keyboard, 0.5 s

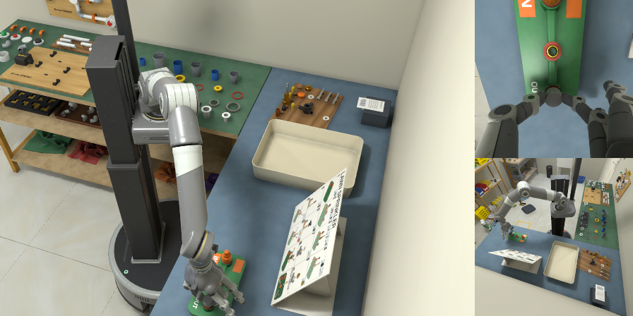R -95 1347 728, 6 100 -3, 92 -7 -38, 26, tips 0 -26 175, 30 99 175, 0 23 178, -30 95 177. Base. Camera 1413, 0 71 70, 100 0 0

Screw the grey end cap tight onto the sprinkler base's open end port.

> e61 x14
